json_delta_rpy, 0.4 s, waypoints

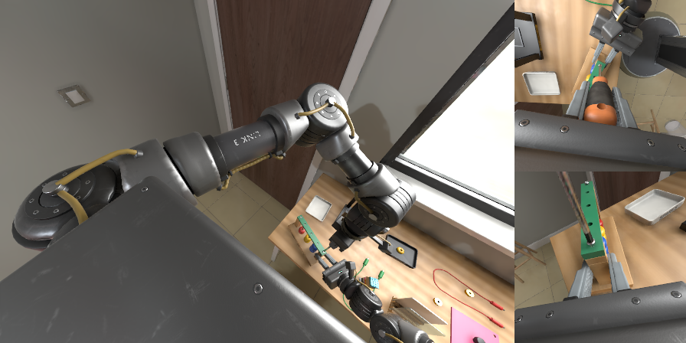R 413 -73 73, 43 77 -47, 87 -49 0, 24. L 413 -74 265, 0 0 -100, -96 28 0, 32. Base. Camera 110 44 873, 50 36 -78, 59 -81 0

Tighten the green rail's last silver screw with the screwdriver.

{"right": {"position": {"x": 0.0, "y": 0.2, "z": 0.0}, "rotation": {"roll": 0.1, "pitch": -0.1, "yaw": 0.0}, "grip": 0.16}, "left": {"position": {"x": -0.6, "y": 1.5, "z": -1.2}, "rotation": {"roll": 0.0, "pitch": 0.1, "yaw": -45.1}, "grip": 0.00}, "base": {"forward": 0.1, "left": 0.0, "turn_left": 0.0}}
